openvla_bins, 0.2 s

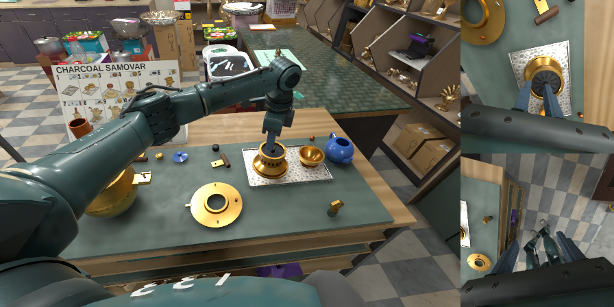R 386 108 224, 0 72 69, 53 59 -61, 72. L 119 -32 623, 0 70 71, 31 -67 67, 24. Base. Head 23 44. Camera 545, 0 -72 -70

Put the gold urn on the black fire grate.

128 128 128 128 128 128 166 123 129 119 128 128 128 55 128 128 128 128 128
